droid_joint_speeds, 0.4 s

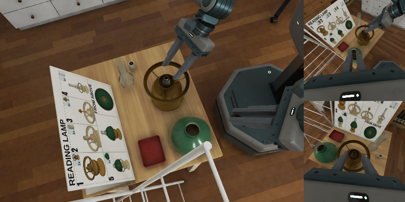R joints 79 20 -65 121 -125 100 65, 605 20 209, 55 25 -79, 41 -91 0, 56. L joints 78 63 -31 136 -82 96 36, 481 264 342, 51 -37 -78, -59 -81 0, 14. Torso joints 555. Camera 681 417 923, 1 -38 -93, -98 16 -8

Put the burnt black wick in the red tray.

[-0.10, -0.03, -0.10, -0.18, -0.17, -0.17, -0.11, 0.56, 0.00, 0.00, 0.00, 0.00, 0.00, 0.00, 0.00, 0.93, 0.000]
